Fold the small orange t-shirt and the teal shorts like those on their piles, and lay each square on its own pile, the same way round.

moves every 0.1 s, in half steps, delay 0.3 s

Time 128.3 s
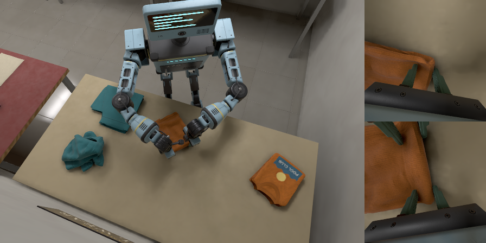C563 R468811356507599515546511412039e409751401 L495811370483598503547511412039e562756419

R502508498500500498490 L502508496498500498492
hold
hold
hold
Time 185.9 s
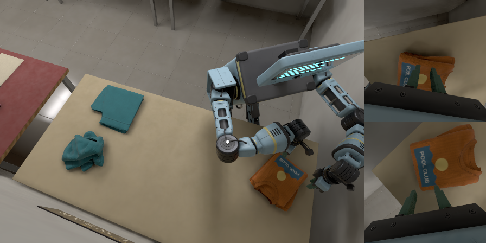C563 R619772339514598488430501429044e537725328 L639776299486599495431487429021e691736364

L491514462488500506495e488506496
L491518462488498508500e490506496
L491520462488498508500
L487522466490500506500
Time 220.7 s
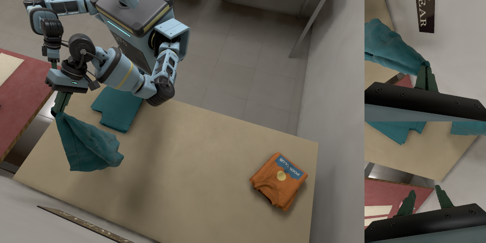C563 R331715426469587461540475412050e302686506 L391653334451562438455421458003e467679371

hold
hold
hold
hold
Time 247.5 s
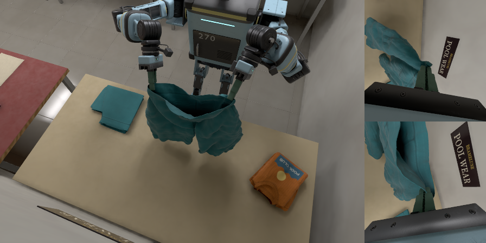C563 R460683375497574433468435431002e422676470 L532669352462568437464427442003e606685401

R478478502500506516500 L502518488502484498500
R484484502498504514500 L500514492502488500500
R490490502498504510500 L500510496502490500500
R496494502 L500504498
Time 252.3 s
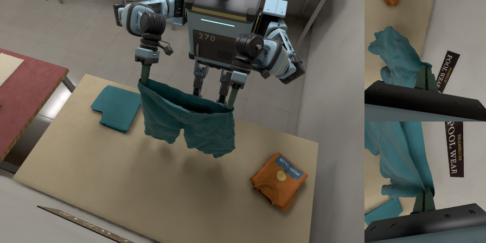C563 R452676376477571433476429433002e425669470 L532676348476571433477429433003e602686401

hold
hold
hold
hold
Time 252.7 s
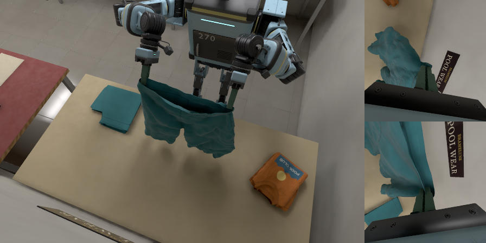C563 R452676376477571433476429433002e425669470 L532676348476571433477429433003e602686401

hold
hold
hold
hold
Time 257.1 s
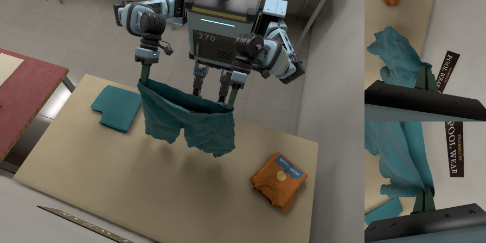C563 R452676376477571433476429433002e425669470 L532676348476571433477429433003e602686401

B541501498
L496510484 B549501498
B549501499
B542501499
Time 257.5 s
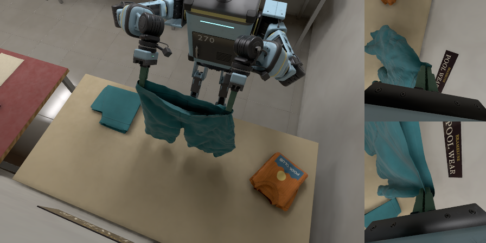C563 R451675373477570433477429434002e423669465 L531674345476570433477429434003e600686396

B528500499
B511500500
hold
R504494512
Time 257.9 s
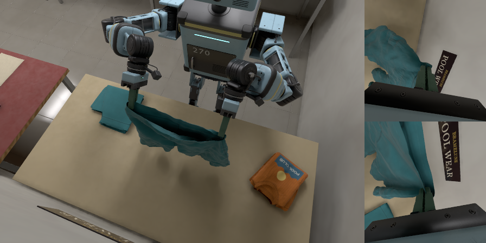C563 R443676349477571434476430433002e417669446 L522676320476571434476430433003e593687376

hold
hold
hold
hold
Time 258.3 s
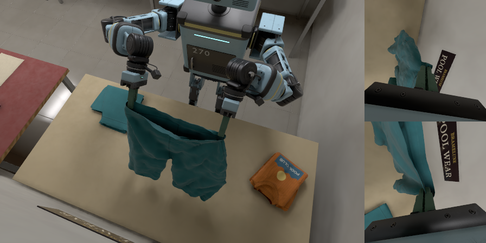C563 R443675350477571433476429434002e416669443 L523675322476570433476429434003e592686373

hold
hold
hold
L500500498
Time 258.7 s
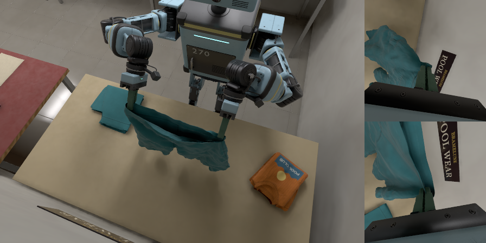C563 R443676349477571433476429433002e416669443 L522676321476571434476429433003e592687373

L500498500
hold
hold
hold
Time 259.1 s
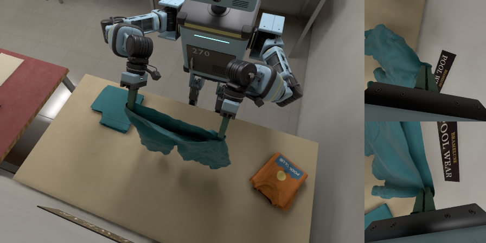C563 R443676349477571433476429433002e416669443 L522676321476571434476429433003e592686373

hold
R494502484496500502500 L496504484496500502500
R489506468492500504500 L489506468492500502500
R483512448488500504500 L483512448488498504500
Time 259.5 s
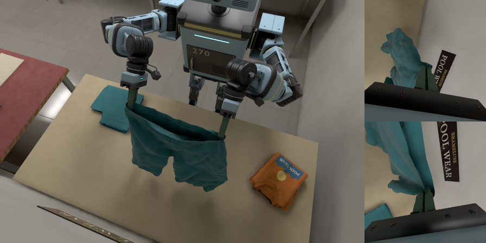C563 R443676349477571433476429433002e416669443 L522675321476571434476429433003e592686373

R477514434484500506500 L479514436484498506500
R475518430482500506500 L477518432484500506500
R477518432482500506500 L477518430484500506500
R477518432484500504500 L477520432484498504500
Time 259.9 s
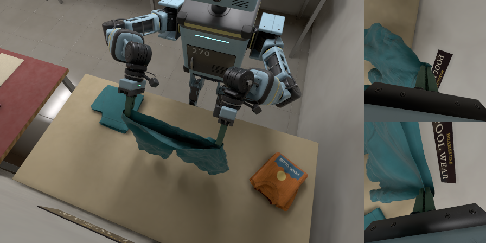C563 R440678341475566429478425438002e417671441 L519677313475566429478425438003e591688373

R477520432488500504500 L477522432486498504500
R477524432490500504500 L477522432488500504500
R477524434488500504500 L477522434490500504500
R479530438488500504500 L479528438488500504500
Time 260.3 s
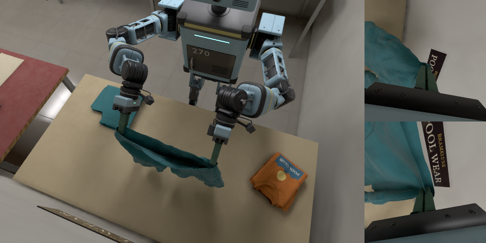C563 R435681327473557423481418446002e421676436 L515681299473558423481418446003e587691373

R483536450488500504500 L483536450488500504500
R496546488494500502500 L498548488494500502500
R508552528502500500500 L510554528502500500500
R515548552506500498500 L519550550506500498500
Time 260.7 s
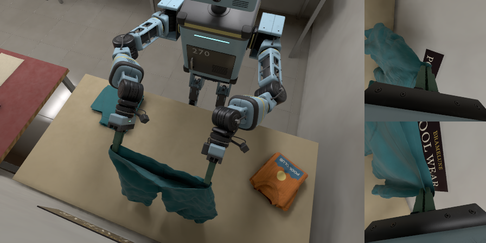C563 R430689311471550418484413453002e428680429 L509688283471549418483413453003e579693374

R519546558506500498500 L519546558508500498500
R519546558506502498500 L521546558506500498500e550530501
R519546558506502498500 L521546558506500498500e550528501
R519544558506500498500 L521544558508500498500
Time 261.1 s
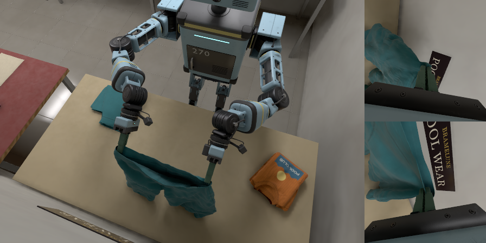C563 R431698316472550418484414452002e422686432 L511698288471550418483413453003e585702373

R519548558508500498500 L521548558508500496500
R519544556506500498500 L521544556506500496500
R517548554506500498500 L519550554506498498500
R517552552506500498500 L519552552508498498500
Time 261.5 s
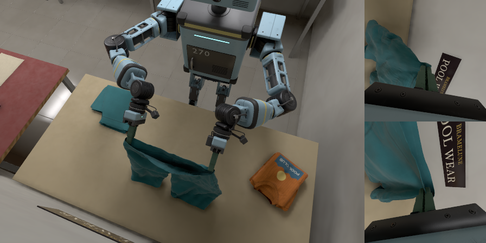C563 R436710330472555421482416448002e414690439 L516710302472555421482416448003e595709373

R519550552506500498500 L519550552506500498500
R517550552506500498500e484512520 L519552554506500498500
R517552554506500498500 L519552554506500498500
R519552552506500498500 L519550552506500498500
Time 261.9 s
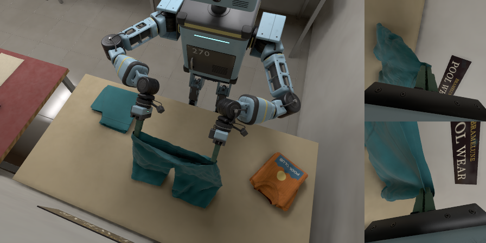C563 R440721342473559423481419445002e408694444 L520720314473559424481419444003e603716375

R517554552506500500500 L519554550506500498500
R517550552506500500500 L519552550506500498500
R517550550506502498500 L517550552506500498500
R517552550 L519552552
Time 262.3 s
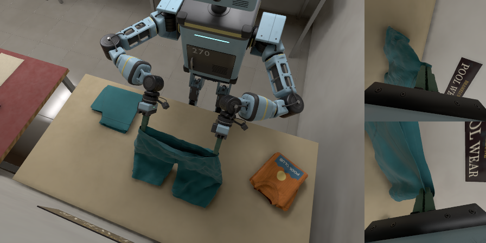C563 R445732354474562426479422441002e405698449 L524732326474562426480422441003e610722378

R517552552504500498500 L519554550504500498500
R517552552506500498500 L517552550506500496500
R517552550 L517550552
R517554552504500500500e494520510 L519554552506498498500
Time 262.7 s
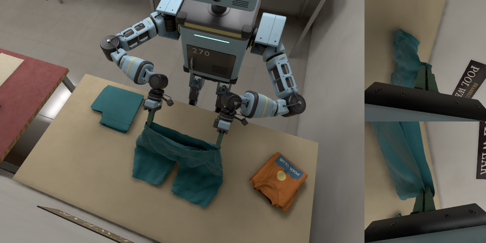C563 R448744365475565428478424439002e403703452 L528744337474565428479424439003e616728382

R519552552506500498500 L519554552506498498500
R519552552508500498500 L517550550506500498500
R517552552506500498500 L519550550506500498500e520514520
R517552552506500498500 L519554552506500498500
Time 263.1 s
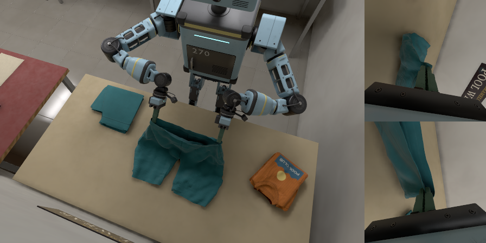C563 R452756377476568431477427436002e401708455 L532755349476568431478427435003e620734386

R517550550506500498500 L517552552506500498500
R515550548506500500500 L517548548506500498500
R513542542506500500500 L515540542506500498500
R513532532504500498500 L511532532
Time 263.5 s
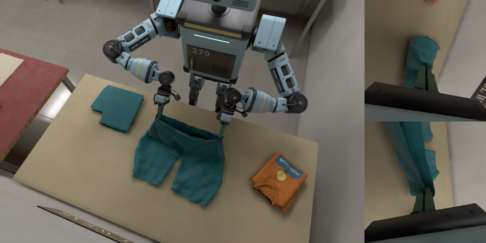C563 R457767388477572434476430433002e401714457 L536767360477571434476430433003e625738390

R508522520504500498500 L508522520502500498500
R502510510 L504510510
hold
hold
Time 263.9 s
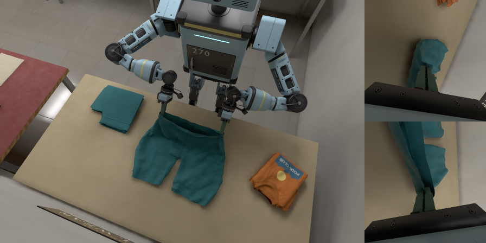C563 R460775397478574437475433430002e401720459 L539775369478574436476432430003e628742395

R500500500
L500500500
hold
hold
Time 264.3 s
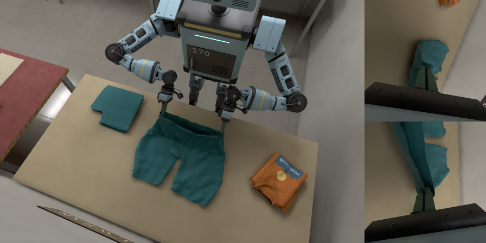C563 R460776397478575437475433430002e401720460 L539776369478574437475433430003e628743395

B497500500
B487500500
B473500500
B459500500
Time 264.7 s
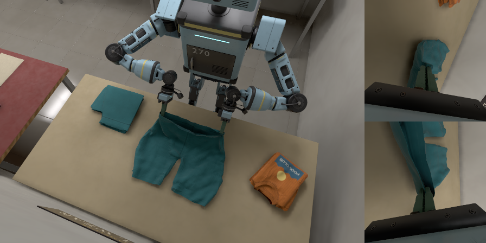C563 R460776397478575437475433430002e401721460 L539776369478574437475433430003e628743395

B449500500
B446500500
B450501500
B460501500
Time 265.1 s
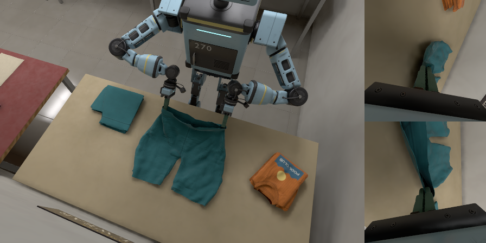C563 R464776410478575437475434429002e405721470 L544776382478574437475433430003e631743405

B474500500
B490500500
hold
hold
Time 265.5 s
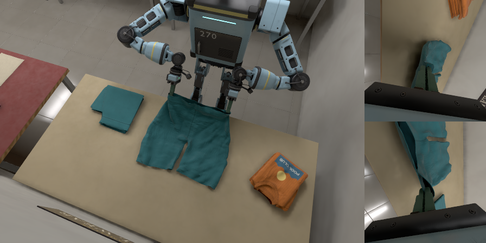C563 R471776430478574437476433430002e412721490 L551775402478574436475433430003e639743426

hold
hold
hold
hold
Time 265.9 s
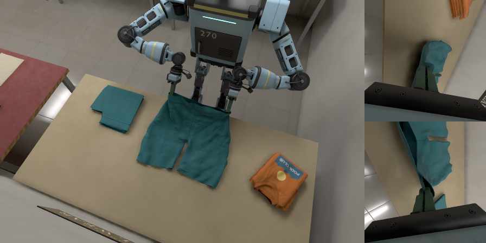C563 R471776430478575437475434429002e413721492 L551776402478574437475433430003e640743428

hold
hold
hold
R502508506 L502506506
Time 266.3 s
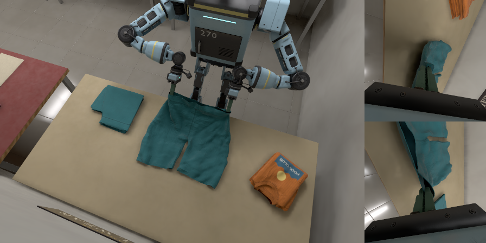C563 R471776430478575437475433430002e413721492 L551776402478574437475433430003e640743428

R502518510502500500500 L504516510502500500500
R504526516504500498500 L504526514504500498500
R506532518506500498500 L506532516506500498500
R506536520506500498500 L508538518506500498500
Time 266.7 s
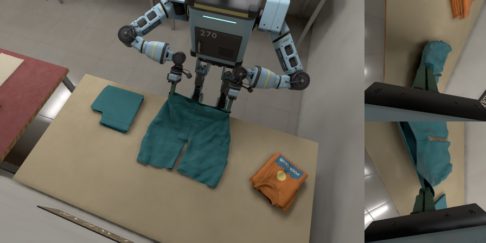C563 R472777431478575437475434429002e413721493 L551777403478574437475433430003e640743428

R506538520506500498500 L508538518506500498500
R506538520506500498500 L506538516506500498500
R506536520506500498500e504502494 L506538516508500498500
R506536520506500498500e506482478 L506538516508500498500
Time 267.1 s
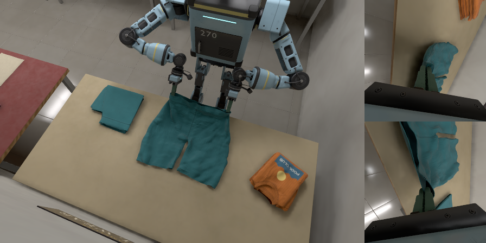C563 R473784435479577440475437427002e414725494 L553784407479577440474436427003e641745431

R506538518506500498500e509470466 L508538514506500498500
R506538518506500498500e511470462 L508538512504500498500
R506538516506500498500e515474462 L506538512506500498500
R504540514506500498500e521470454 L504538512506498498500
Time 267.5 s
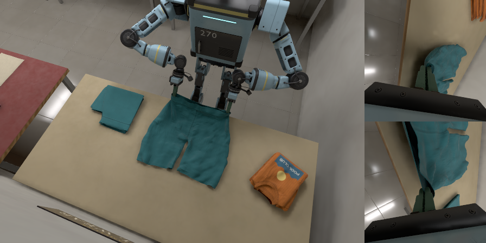C563 R474793439480580443474440424002e415725492 L554793410480580444473441424003e642747433

R504538512506500498500e529462443 L504538512504498498500
R504536512e539460437 L504538510504500498500
R504532508e549458435 L502530506
R502524504502500500500e545466449 L502524504
